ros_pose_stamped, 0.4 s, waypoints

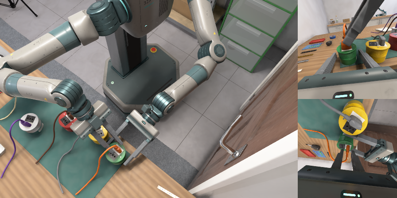R 449 -526 879, 64 5 -77, -8 100 0, 30. L 459 -532 813, 3 -97 -24, -100 -3 1, 90. Camera 689 -588 1719, -31 30 -90, 69 72 0
right_pose: {position: {x: 0.4490, y: -0.5260, z: 0.8785}, orientation: {x: -0.039, y: 0.939, z: 0.013, w: 0.341}}
right_gripper: {position: 0.0304}
left_pose: {position: {x: 0.4586, y: -0.5316, z: 0.8129}, orientation: {x: 0.567, y: -0.546, z: 0.441, w: 0.430}}
left_gripper: {position: 0.0900}

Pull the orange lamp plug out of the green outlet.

right_pose: {position: {x: 0.4544, y: -0.5259, z: 0.8718}, orientation: {x: -0.039, y: 0.939, z: 0.014, w: 0.340}}
left_pose: {position: {x: 0.4589, y: -0.5325, z: 0.8117}, orientation: {x: 0.568, y: -0.546, z: 0.442, w: 0.429}}
